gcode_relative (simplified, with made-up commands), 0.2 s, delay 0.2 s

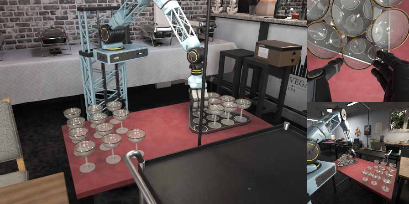R 790 56 116, 3 1 -100, 87 -49 2, 86, tips 0 -55 176, 30 60 178, 0 54 178, -30 54 178. Base. Camera 1633 -997 689, -70 61 -39, 66 75 -1

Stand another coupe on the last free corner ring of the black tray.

G91 G1 X-10.2 Y-19.2 Z17.2 A-0.2 B0.1 C1.6 S86.0
